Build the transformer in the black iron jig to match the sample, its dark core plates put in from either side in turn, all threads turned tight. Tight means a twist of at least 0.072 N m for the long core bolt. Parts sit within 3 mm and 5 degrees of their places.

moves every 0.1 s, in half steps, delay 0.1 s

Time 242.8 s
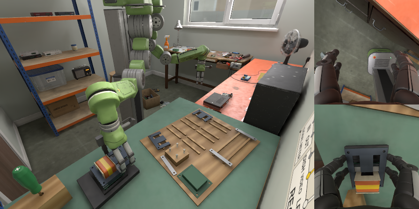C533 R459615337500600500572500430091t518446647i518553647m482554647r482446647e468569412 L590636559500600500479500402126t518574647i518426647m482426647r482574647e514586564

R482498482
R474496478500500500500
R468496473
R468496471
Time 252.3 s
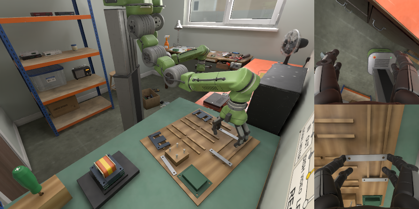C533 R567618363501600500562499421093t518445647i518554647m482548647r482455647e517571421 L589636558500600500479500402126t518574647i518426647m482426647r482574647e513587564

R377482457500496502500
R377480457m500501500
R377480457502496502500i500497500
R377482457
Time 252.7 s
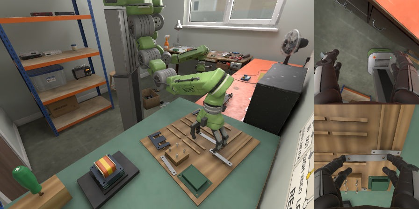C533 R539613353501600499564499423093t518445646i518554647m482549647r482453647e501573418 L590636558500600500479500402126t518574647i518426647m482426647r482574647e514587564

R377482459500496504500
R377480459500496502500r500499500
R379480459500496502500
R379480459
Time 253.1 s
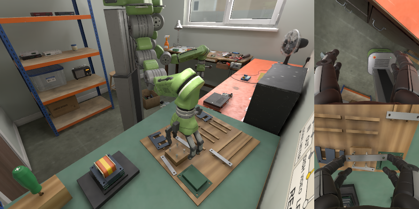C533 R516610344501600500566499425093t518445646i518554646m482550647r482453647e493571415 L590636558500600500479500402126t518574647i518426647m482426647r482574647e514587564

R379480459500498502500r500501500
R379480457500496502500t500503501i500495501m500499500e451466469 Le502502500
R379480459
R379478459498496500500r500501500
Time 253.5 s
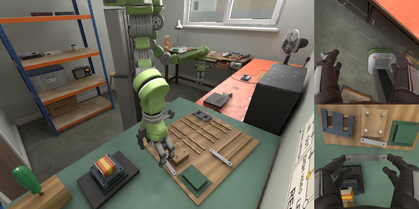C533 R486606334500600500569500427093t518445647i518554647m482549647r482453647e479564407 L590636558500600500479500402126t518574647i518426647m482426647r482574647e514587564

R381480459498496500500t500504500i500493500m500498500r500502500
R381480459500496502500t500505500i500492500m500497500r500503500
R381480459500496502500
R383488461i500494500m500499500r500501500
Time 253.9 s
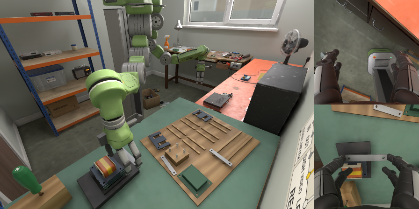C533 R464603326500600501570500429092t518445647i518553647m482548647r482455647e470558400 L590636558500600500479500402126t518574647i518426647m482426647r482574647e514587564

R391502464498498500500t500504500i500495500m500501500r500499500
R418520473t500503500i500496500m500502500r500498500
R457534486496498502500
R486534497m500502500r500498500
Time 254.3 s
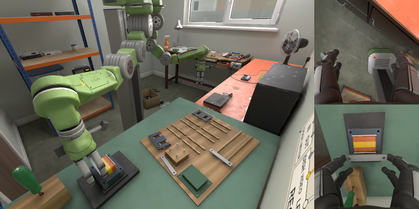C533 R442604318501600501572501430092t518446646i518554646m482547647r482455647e458547392 L589636558500600500479500402126t518574647i518426647m482426647r482574647e514587564

R498518502i500496501
Rm500502500
Rt500502500
Ri500496500r500499500
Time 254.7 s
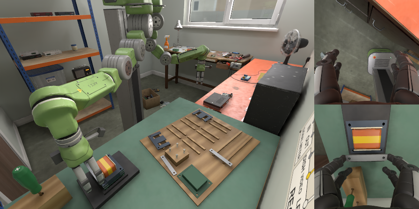C533 R440608317499600500572500431093t518446646i518555647m482550647r482453647e458549393 L590636558500600500479500402126t518574647i518426647m482426647r482574647e514587564

R500498502
R502502502
R504520504t500503501m500499500
R505538509500502500500r500501500
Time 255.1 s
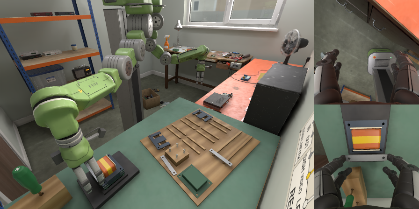C533 R440610317499600500572500431093t518445646i518554646m482550647r482453647e458549393 L590636558500600500479500402126t518574647i518426647m482426647r482574647e514587564

R507536509
R505522509t500504500i500494501m500498500r500502500
R501508506t500505500i500493501r500503500
Rm500498500r500502500
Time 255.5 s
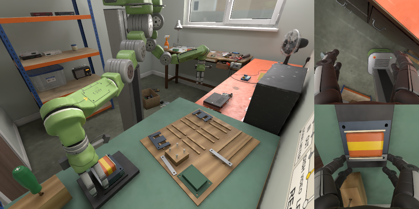C533 R441616318499600500571500430092t518446647i518554647m482549647r482454647e459552394 L590636558500600500479500402126t518574647i518426647m482426647r482574647e514587564

R500498504t500502500i500497500m500502500r500498500
hold
Rt500501500i500498500m500502500r500498500
Rt500501500i500499500m500499500r500501500
Rt500500501i500500501
Rt500499500i500501500m500499500r500501500
Rt500498500i500502500m500502500r500499500
Rt500498500i500503500m500503500r500497500
Rt500495500i500506500m500508500r500492500
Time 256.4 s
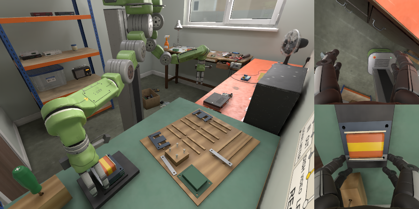C533 R441616318499600500571500430097t518443647i518556647m482550647r482454647e459553394 L590636558500600500479500402126t518574647i518426647m482426647r482574647e514587564

Rt500492500i500510500m500512500r500484500
Rt500495500i500507500
Ri500502500
Ri500498500
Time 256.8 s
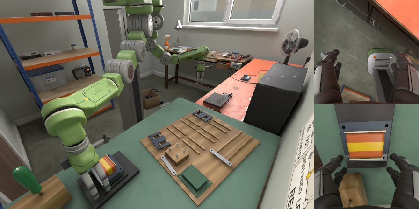C533 R441616318499600500571500430113t518436647i518565647m482561647r482439647e459553394 L590636558500600500479500402126t518574647i518426647m482426647r482574647e514587564

hold
R500494502
R500472504
R503446506500496500500
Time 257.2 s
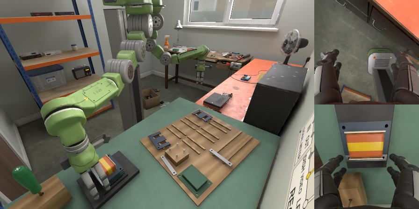C533 R441614318499600500572500430110t518437647i518563647m482562647r482438647e459553394 L590636558500600500479500402126t518574647i518426647m482426647r482574647e514587564

R522426524500482498500
R546424544500464498500
R574454565502446500500
R591488579502432500500
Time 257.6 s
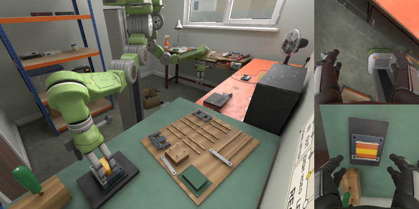C533 R448601324500600498583499444110t518437647i518563647m482562647r482437647e461555398 L589636558500600500479500402126t518574647i518426647m482426647r482574647e514587564

R599508585504426500500
R599514585504424500500
R599516585504424498500
R599516585504426498500
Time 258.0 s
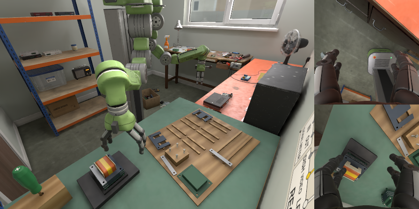C533 R470603342499600498600500496110t518437647i518563647m482562647r482437647e472564414 L590636558500600500479500402126t518574647i518426647m482426647r482574647e514587564

R597516585504426500500
R599516585502424500500
R599516585502424498500
R599516585504424498500
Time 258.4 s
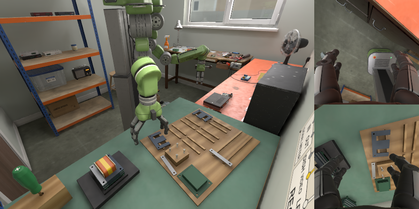C533 R491606359500600498587501549110t518437647i518563647m482562647r482437647e480568431 L590636559500600500479500402126t518574647i518426647m482426647r482574647e514587564

R599516585504424500500
R597516585502426500500
R597516585502426498500
R597516585502424498500
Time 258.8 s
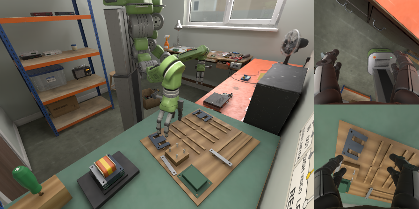C533 R512609377499600499549501587110t518437647i518563647m482562647r482437647e484570444 L590636559500600500479500402126t518574647i518426647m482426647r482574647e514587563

R599516585502424498500
R599516585502426498500
R599516585502426498500
R597516585502426500500
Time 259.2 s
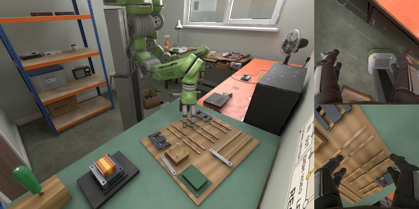C533 R533613395500600499495501600110t518437647i518563647m482562647r482437647e487571453 L590636559500600500479500402126t518574647i518426647m482426647r482574647e514587564

R593516583502428500500
R586516576502434498500
R561522556502450498500
R535526533500470496500
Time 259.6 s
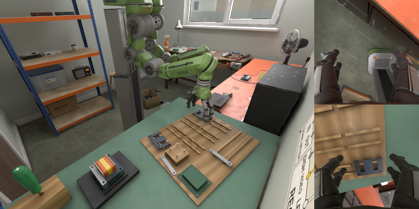C533 R554617412499600500445499584110t518437647i518563647m482562647r482437647e493572456 L590636559500600500479500402126t518574647i518426647m482426647r482574647e514587564

R515518515500486496500
hold
hold
hold
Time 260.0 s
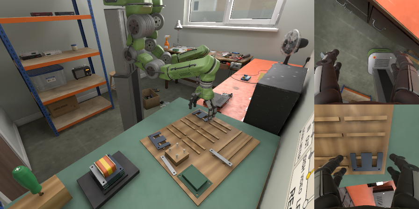C533 R556619414500600500440500580110t518437647i518563647m482562647r482437647e493573456 L590636559500600500479500402126t518574647i518426647m482426647r482574647e514587564

hold
hold
R500500500
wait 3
Rt500505500i500496500m500497500r500504500
Ri500495501m500496501r500505501
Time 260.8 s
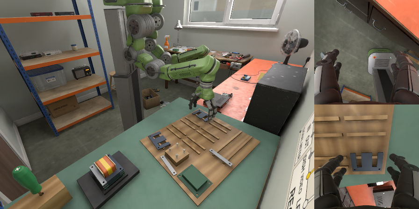C533 R556620414501600500440500580110t518437647i518563647m482562647r482438647e493573456 L590636559500600500479500402126t518574647i518426647m482426647r482574647e514587564

Rt500502500i500499500m500500499r500501500
Ri500499500m500500499r500501500
Rt500503501i500494501m500494501r500506501
Rt500499500i500501500m500499500r500499500
Rt500504500i500495500m500494500r500505500
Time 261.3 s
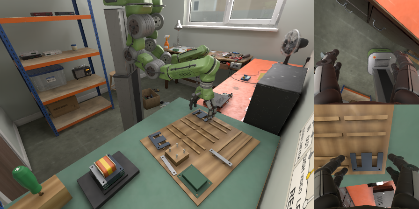C533 R556620414501600500440500580101t518441647i518558647m482559647r482442647e493573456 L590636559500600500479500402126t518574647i518426647m482426647r482574647e514587564

Rt500500499i500502499m500502499r500498499
R498510502t500503500i500497500m500497500r500503500
R495528506500500502500t500498499i500503499m500503499r500497499
R493534505t500498500m500503500
